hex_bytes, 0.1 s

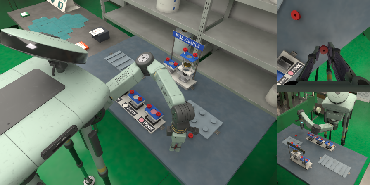R 166 831 442, 1 100 0, -6 0 -100, 24. Base. Camera 899, 0 73 68, 100 0 0

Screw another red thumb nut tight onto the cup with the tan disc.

77F70C7807FA7FB656DE8800800800
